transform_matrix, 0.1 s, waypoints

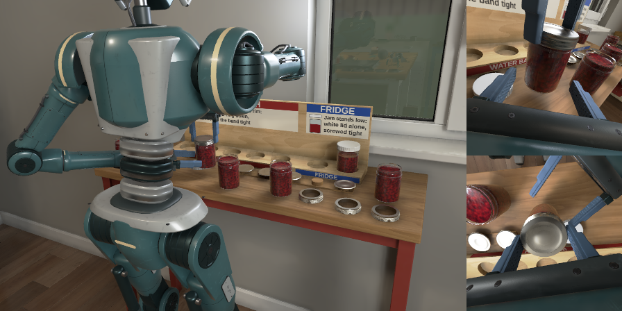R 354 76 135, -2 0 -100, -14 99 0, 70. L 323 102 69, 71 -68 -18, -69 -72 -1, 88. Base. Camera -656 -590 531, 82 45 -36, 47 -88 -5
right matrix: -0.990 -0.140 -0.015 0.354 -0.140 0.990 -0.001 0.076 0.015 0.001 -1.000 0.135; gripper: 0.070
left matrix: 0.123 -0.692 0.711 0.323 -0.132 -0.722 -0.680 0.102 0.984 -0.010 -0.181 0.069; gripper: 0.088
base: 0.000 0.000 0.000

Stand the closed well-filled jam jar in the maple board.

right matrix: -0.752 -0.658 -0.036 0.382 -0.658 0.753 -0.020 0.056 0.041 0.009 -0.999 0.156; gripper: 0.061
left matrix: 0.122 -0.687 0.716 0.304 -0.132 -0.727 -0.674 0.157 0.984 -0.012 -0.179 0.110
